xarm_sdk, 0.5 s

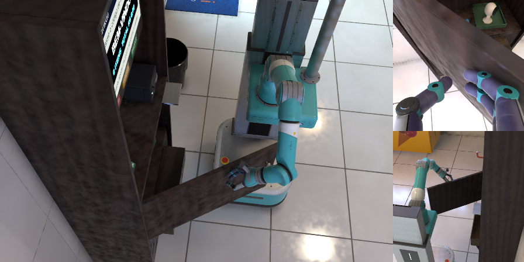R 503 -151 855, -12 -76 -64, -99 16 -1, 13, tips 0 -15 122, 10 12 123, -10 13 123. Camera 1223 -217 2234, -55 -5 -83, -12 99 2
arm.set_servo_cartesian([503.2, -151.5, 855.3, -179.3, -50.3, -99.7])
arm.set_gripper_position(104)
arm.move_thumb(0.0, -14.5, 121.9)
arm.move_index(9.7, 12.3, 122.6)
arm.move_middle(-9.7, 13.2, 123.2)

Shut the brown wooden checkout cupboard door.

arm.set_servo_cartesian([408.9, -215.6, 856.6, -182.1, -50.2, -103.8])
arm.set_gripper_position(112)
arm.move_thumb(0.0, -14.9, 121.8)
arm.move_index(9.7, 14.3, 123.6)
arm.move_middle(-9.7, 13.3, 123.0)
